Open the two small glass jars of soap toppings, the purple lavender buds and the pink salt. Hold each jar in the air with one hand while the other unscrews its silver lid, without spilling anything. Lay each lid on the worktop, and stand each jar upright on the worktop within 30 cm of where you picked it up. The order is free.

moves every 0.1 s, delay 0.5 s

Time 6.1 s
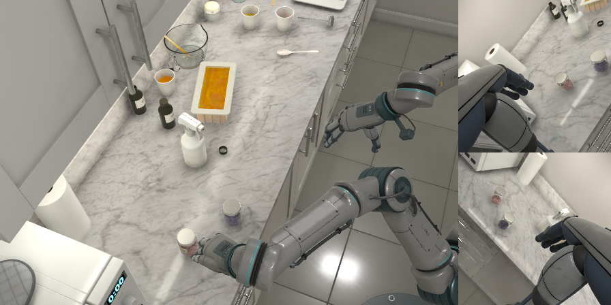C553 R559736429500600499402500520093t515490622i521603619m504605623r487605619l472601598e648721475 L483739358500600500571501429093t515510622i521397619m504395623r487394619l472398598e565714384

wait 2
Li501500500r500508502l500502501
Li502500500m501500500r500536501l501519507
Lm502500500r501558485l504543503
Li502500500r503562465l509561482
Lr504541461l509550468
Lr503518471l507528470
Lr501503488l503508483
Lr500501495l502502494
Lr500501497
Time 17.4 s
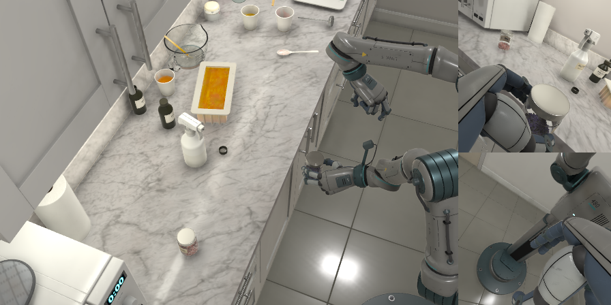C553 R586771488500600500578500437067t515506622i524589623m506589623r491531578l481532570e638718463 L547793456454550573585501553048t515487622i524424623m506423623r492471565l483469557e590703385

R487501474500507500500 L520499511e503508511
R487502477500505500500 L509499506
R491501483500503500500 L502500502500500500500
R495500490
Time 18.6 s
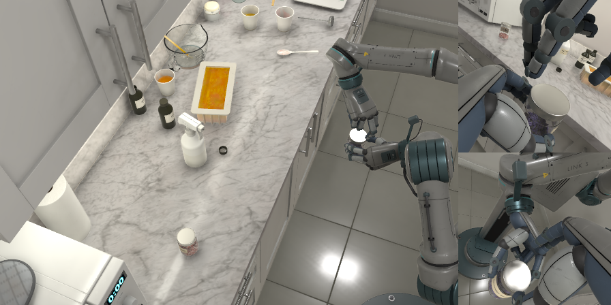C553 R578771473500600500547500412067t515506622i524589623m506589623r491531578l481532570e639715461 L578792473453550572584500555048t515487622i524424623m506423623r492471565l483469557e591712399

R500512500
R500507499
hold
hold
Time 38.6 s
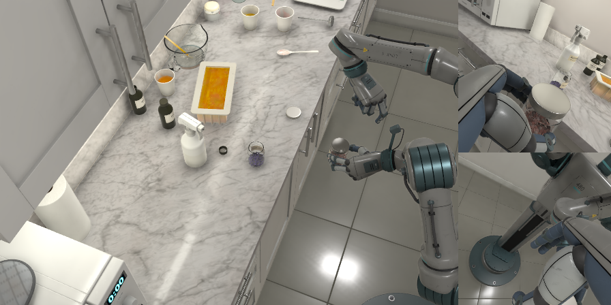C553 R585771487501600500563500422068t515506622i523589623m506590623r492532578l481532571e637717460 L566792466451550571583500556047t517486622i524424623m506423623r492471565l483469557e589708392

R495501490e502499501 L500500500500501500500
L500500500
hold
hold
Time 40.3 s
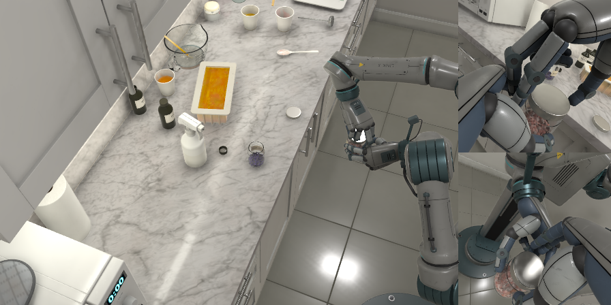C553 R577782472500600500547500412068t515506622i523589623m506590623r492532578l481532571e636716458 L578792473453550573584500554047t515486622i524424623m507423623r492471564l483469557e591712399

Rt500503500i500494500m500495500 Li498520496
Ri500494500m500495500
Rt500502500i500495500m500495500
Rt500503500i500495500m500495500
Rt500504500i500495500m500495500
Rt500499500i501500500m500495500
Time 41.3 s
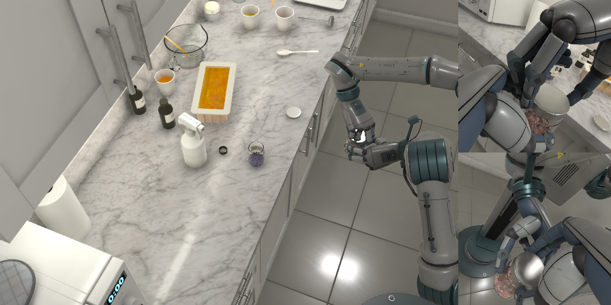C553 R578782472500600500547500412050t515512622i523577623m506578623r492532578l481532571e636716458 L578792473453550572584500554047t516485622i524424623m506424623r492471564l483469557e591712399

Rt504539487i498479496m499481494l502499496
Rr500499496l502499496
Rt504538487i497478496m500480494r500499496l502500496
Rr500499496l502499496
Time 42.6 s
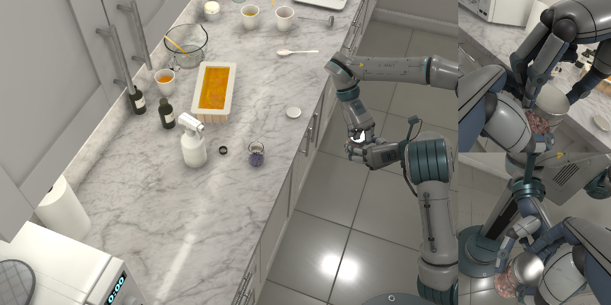C553 R578782472500600500547500412045t515515622i523575623m506575623r492529569l484529560e636716458 L578792472453550572584500554047t516485622i524424623m506424623r492471564l483469557e591712399

R501500500500485500500 L499500500500506500500
R500500500500477500500t502539486m500482493r499500497 L498500499500509500500t503461485
R500501500500471500500 L497500499501511500500
R501501500500464499500t496539486i499478495m501483494 L497500499501514500500
R501500501500462499500e491501486 L497500499500516500500
R501500500499461499500 L497500499500516499500t501460485
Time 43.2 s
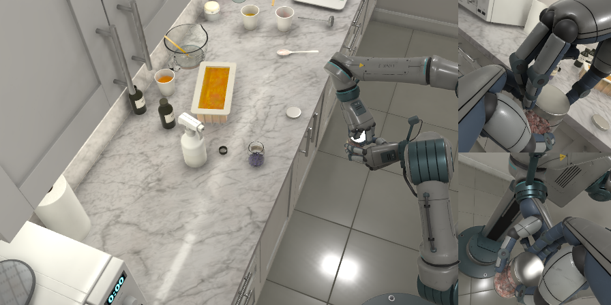C553 R578782472500600500551500414045t516515622i523575623m506574623r493528565l483531558e636716458 L578792473454550573585500553047t516486623i524424623m506424623r492471564l483469557e591712399

R501500500500461500500 L498500499500515499500
R500500500500461500500 L498500499500515500500
R500499501500460500500 L499500500500516500500
R500499501500461500500e511486489 L498500500500515500500
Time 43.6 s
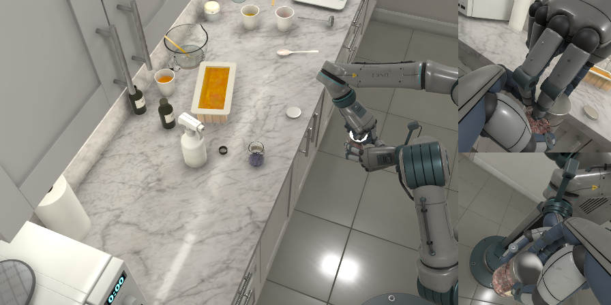C553 R578782473500600500582501443044t519515622i523575623m505573623r492528564l483531556e633718457 L578792473466550580592501539047t517486623i523425623m506424623r492471564l483469557e587710395

R500499501500461500500t506538487m499480493l501500501 L498501500500515500500
R500500500500461500500 L499501500500515500500
R499500501500462500500 L499501500500515499500
R499499501499462500500 L499500501500516499500
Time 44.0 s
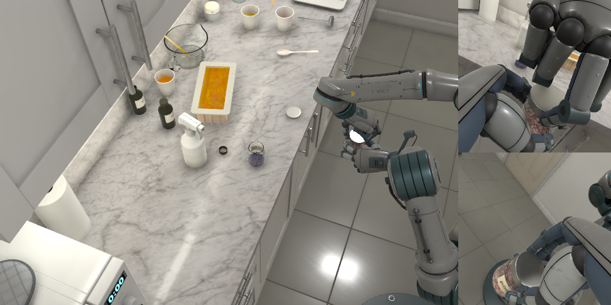C553 R578782473500600500600500499044t512515622i525575623m507575623r492528563l483531556e632716451 L577792473486550585599500516047t515486623i524425623m506424623r492471564l483469557e579708388

R499499500499462500500 L499500501500515500500
R499499500500462501500t506538486e528489509 L499500501500515500500
R499499500500461501500 L499500502500516500500
R499500500499462500500 L499500501501515500500
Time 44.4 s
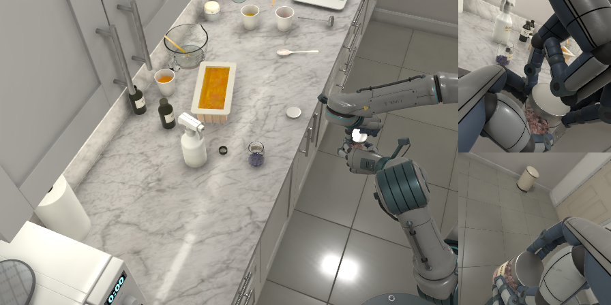C553 R578782473500600500583500555045t513515622i525575623m507575623r492528564l483531556e639709448 L577793473506550586600500493047t514485623i524425623m506423623r492471564l483469557e572708381

R499501501499462500500 L498501501501514500500
R498500501499462501500 L498501502500515500500
R499500500499462501500t507539486 L499502501500515500500
R499500499500462500500 L499503501501515500500t505462485
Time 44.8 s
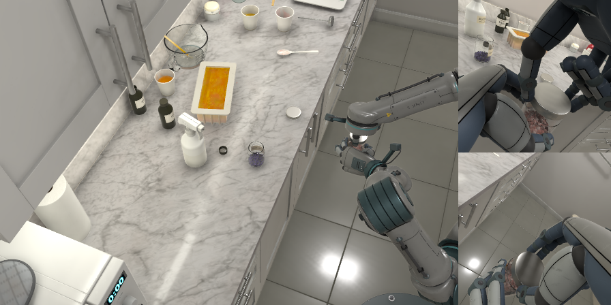C553 R578782474500600500538499592045t513515622i525575623m507575623r492528564l483531556e650704451 L577793473526550582595500470047t514485622i524424623m506423623r492471564l483469557e562711372

R499500499500464500500e528512523 L499505501500514500500
R499501500499469500500 L498504501500512500500
R500501500499475500500 L499503501500510500500
R500500500500482500500 L499502501500507500500
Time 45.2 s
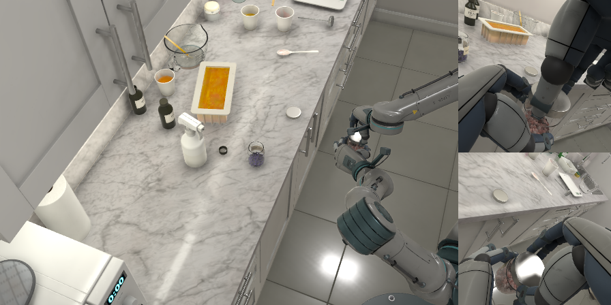C553 R577782474500600500480500598045t513515622i525575623m507575623r492528564l483531556e664703460 L577793474545550574586499449047t514485622i524424623m506423623r492471564l483469557e552717364

R500500500500490501500 L499501500501504500500
R500500500499496500500
L499500499500500500500
R500500500
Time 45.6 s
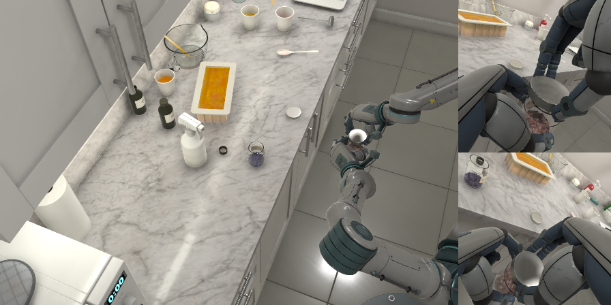C553 R577782473500600500432500574045t516515622i525575623m507575623r492528564l483531556e677709470 L577795474559550563573500432047t515485622i524424623m506423623r492471564l483469557e544726358

hold
hold
hold
R496493502500501500500t504535488i496481496m499483494 Lt504466488i498518497m500519494l501500500
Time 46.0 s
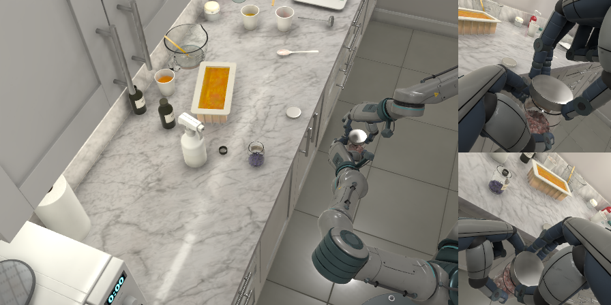C553 R577782474500600500420500560045t516515622i525575623m507575623r492528564l483531556e681712474 L577796474564550559568500427047t515485622i524424623m506423623r492471564l483469557e541731356

R490487505500503500500t504532490i496483497m499485495 L499500500t503469489i498516497m500518495
R477490512500506500500t504529491i497483497m499486496 L490500496500497500500t503471491i499515498m500516496
R464496519501509500500t503528492i498484497m500487496 L479500490500493500500t502473492i499515498
R457500522501510500500t501526493m500488497 L469500486500490500500t502474492i499514498m499515496
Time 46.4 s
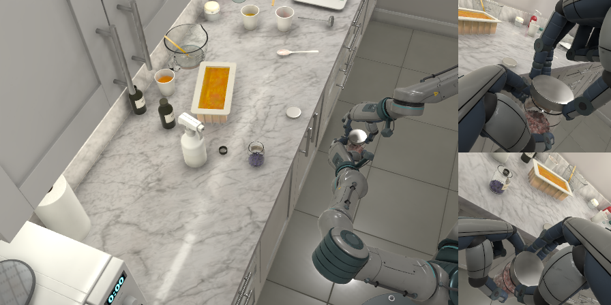C553 R577782474500600500420501560045t516515622i525575623m507575623r492528564l483531556e680712474 L577796474564550559568500427047t515485622i524424623m506423623r492471564l483469557e541731356

R456501522500510501500i499485498m500489497 L462501483500489500500t502475493
R457503523500511501500t500525494 L461501483500489500500t502476493
R458506523501511500500t500524494 L461500483500488500500m500515496
R461516520501509500500 L461501483500487500500
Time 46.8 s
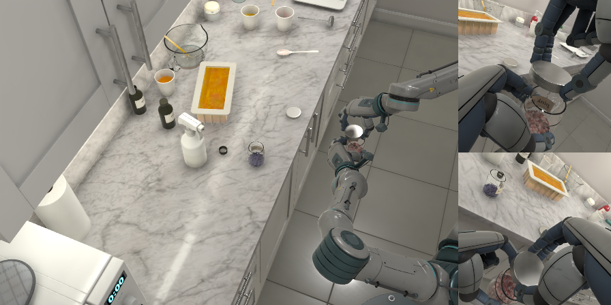C553 R572778476500600500423500564045t517515622i523576623m506574623r492528564l483531556e676711473 L576796473562550560569500428047t515485622i524423623m506423623r492471564l483469556e541731355

R464527519501507501500 L460501482500487500500t502477494i499513499m500514497
R467533518501506501500 L461501483500488500500
R470535517501506501500 L462501483499488500500
R471537516501506501500 L461501483499488501500
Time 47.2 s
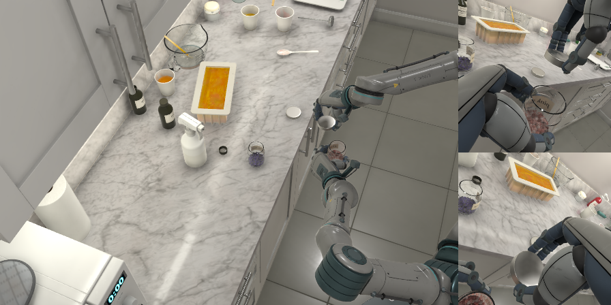C553 R553779486500600499434501575045t517515622i524576623m506575623r492528564l483531556e656714471 L559796467552550569580500440047t515485622i524423623m506423623r492471564l483469556e542730346

R474536514501505501500t501523494i498486498m500489497 L461500483500488501500
R480534511 L460501483500487500500
R488529507501502501500 L461501484500488500500
R495523504 L461500483500488500500
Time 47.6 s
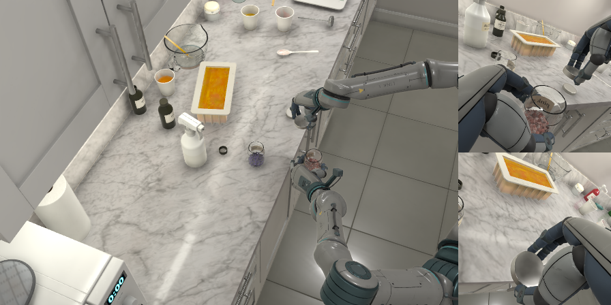C553 R537788495501600499443501582045t516515622i524576623m506575623r492528564l483531556e638724470 L541797460538549578590500456047t516485622i524423623m506422624r492471564l483469556e543730338

R499516501 L462500483500488500500
R500511500500500500500t500523495 L463502484500488500500
R500509500 L465505485500488500500
L475511490500492501500
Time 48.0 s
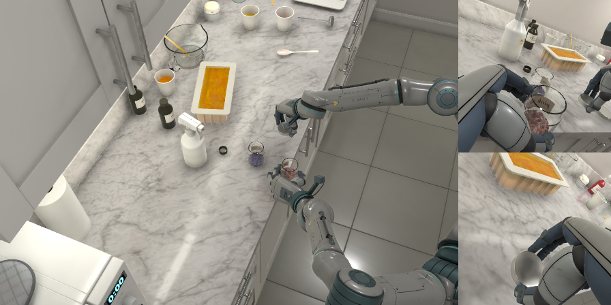C553 R526804501500600500449501586045t516515622i523576623m506575623r492528564l483531556e625739468 L523797452523550584596500474047t515485622i524423623m506422624r492471564l483469556e545730334

L487516494500496501500
Ri499487498 L494517497500498500500
L498515500
L500511501
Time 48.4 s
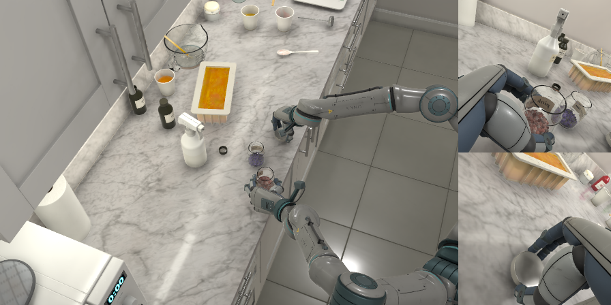C553 R525812502500600500450500587045t516515622i523576623m506575623r492528564l483531556e622744467 L505798445508550586600500491047t515485622i524423623m506422624r492471564l483469556e545729332

L501508500
L501504500
hold
R500501500
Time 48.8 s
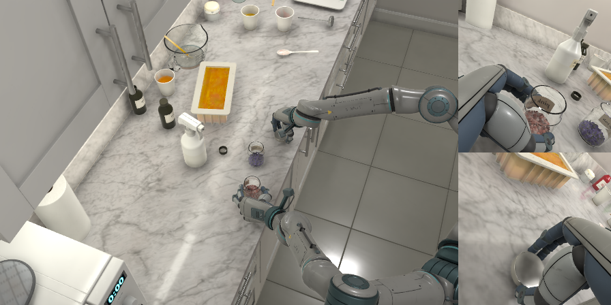C553 R525813502500600500450500587046t515514622i523576623m506575623r492528564l483531556e622745467 L498804442500550587600500500047t515485622i524423623m506422624r492471564l483469556e543733333

hold
L500501500
hold
hold
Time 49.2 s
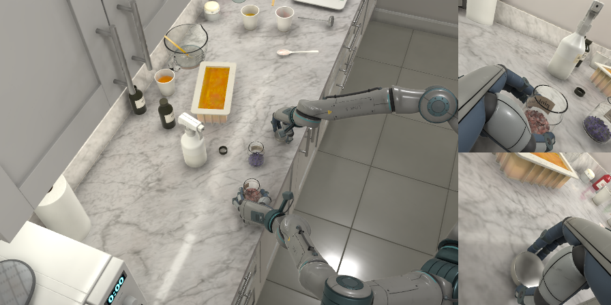C553 R525813502500600500450500587046t515514622i524575623m506575623r492528564l483531556e622745467 L498807442500550587600500500048t516485622i524423623m506423624r492471564l483469556e541736334

Rt501518497i499490499m500492498 Lt500483496i498510499m500510498
Rt500506499i500497499m500497499r500500499 Lt500494499i499503500m500504499r500500499l500500501
R500500500t500499500i500501500m500501500r500500499l499500500 Lt500501500i500499500m500499500r500500501l499500500
Rt500497500i500503500m500503500r499500500l499500500 Lt500503500i500497500m500497500r499500500l501500500
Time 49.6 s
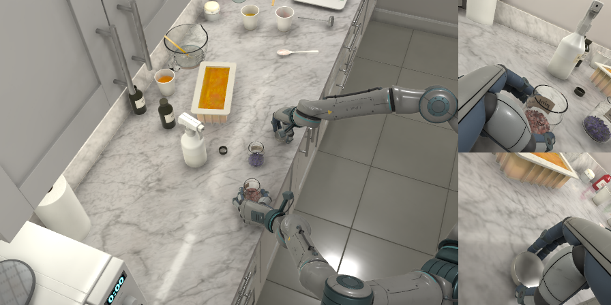C553 R525813502500600500450500587046t515514622i524575623m506575623r492528564l483531556e622745467 L498807442500550587600500500048t516485622i525423623m506423624r492471564l483469556e541736334

Rt500495500i500505500m500505500r499500500l501500500 Lt500505500i500495500m500495500r500500499l501500500
R499499500t500488499i499512500m500514500r500501505l500501504 L499500498t499515499i500483498m500483499r500499504l500499504
R499492500m500512500r500501506l501500506 L499498490r500499506l500500506
R500482500t500495500m500508500r500502511l500500508 L500495479t499508499i499490498m500490499l500499511
R501469500t500502500i500502500l500501510e503485495 L501489470t499501500i499498500r499501506l500500506
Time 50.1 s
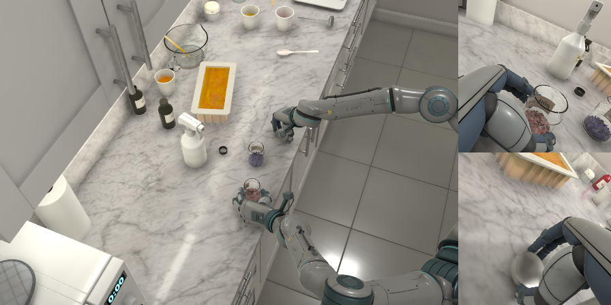C553 R525813502500600500450500587048t515514622i524577623m506576623r492528564l482531556e622745467 L498807442500550587600500500050t517486622i524422623m507422624r492471564l483469556e541736334

R500463499r500502506 L502484466t499498500r499500506
R500469499i500499500r500501504l500501506 L502484473l500499502e519487479
R500480500 L500486482l500499502e519466505
R500487502 L499488486r500498503l500499505e521449529
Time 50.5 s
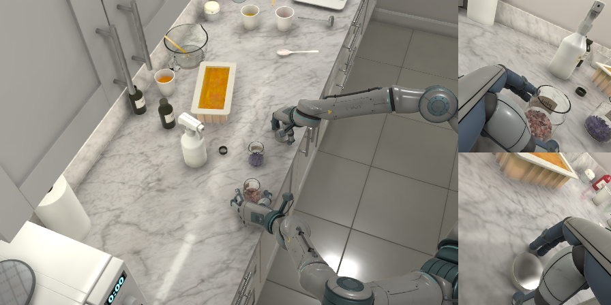C553 R525812502500600500450500587069t515504622i524588623m506588623r492529567l482531559e622744467 L497807441500550587600500500076t516499622i524408622m507408623r492471568l483469559e542736331

R500487502 L499488487499499500500e524449537
R500484501 L500486486e525457537
R500484499 L501486485500500499500l500499502e525467533
R499487499 L500488486e522476528
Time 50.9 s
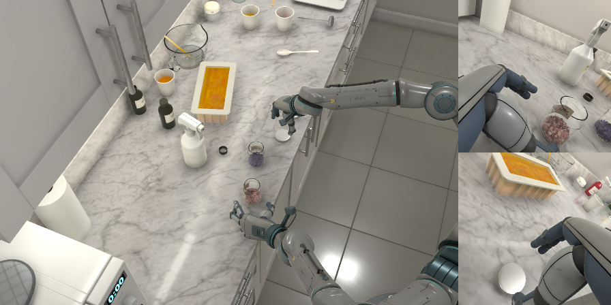C553 R525798501500600500450500587069t515505622i523589623m506590623r492531576l482532568e623738465 L498801427500549587600500500079t515499622i524406622m507406623r491471575l482469565e549734319

R500493500 L500494493e512488516
Le503496506
R499500500 L499500500
hold
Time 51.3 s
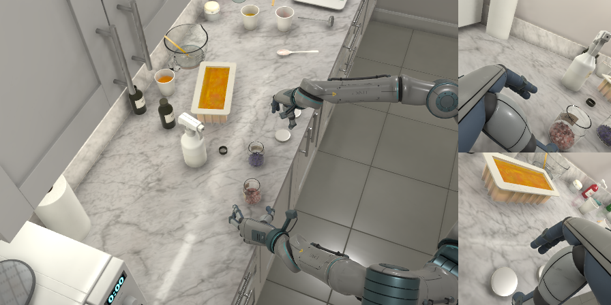C553 R525791502500600500450500587068t515506622i523589623m506590623r492531578l482532570e624736464 L497796421499550586600501500078t515499622i524406622m507406623r491469578l482468570e560713332

hold
hold
hold
hold
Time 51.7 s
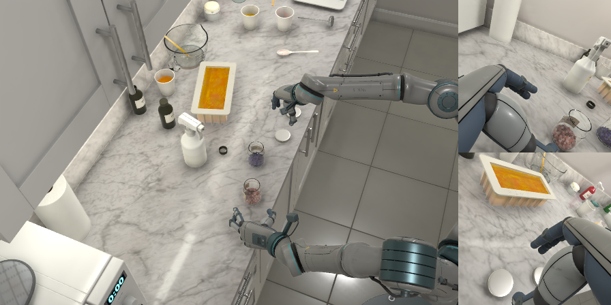C553 R525788502500600500450500587068t515506622i523589623m506590623r492531578l482532570e624735464 L498792418500550587600500500078t515499622i524406622m507406623r491468579l482468570e566706340

hold
hold
hold
hold
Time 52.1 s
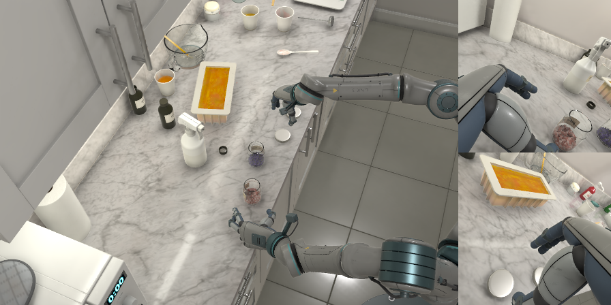C553 R525788502500600500450500587068t515506622i523589623m506590623r492531578l482532570e624736464 L498792417500550587600500500078t515499622i524406622m507406623r491468579l482468570e566707340

hold
hold
hold
hold
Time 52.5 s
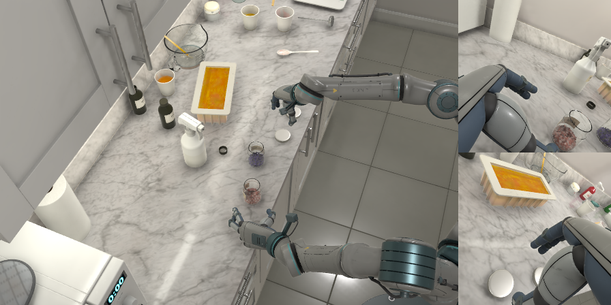C553 R525788502500600500450500587068t515506622i523589623m506590623r492531578l482532570e624736464 L497792417500550587600500500078t515499622i524406622m507406623r491468579l482468570e566707340

hold
hold
hold
hold
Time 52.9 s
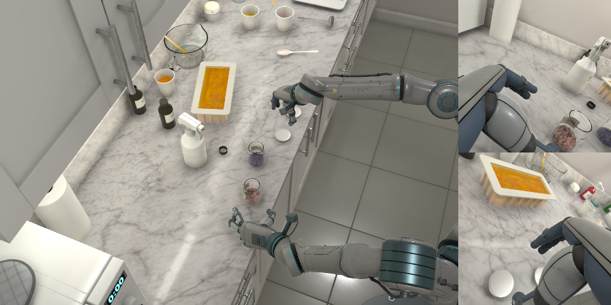C553 R525788502500600500450500587068t515506622i523589623m506590623r492531578l482532570e624736464 L497792417500550587600500500078t515499622i524406622m507406623r491468579l482468570e566707340

done
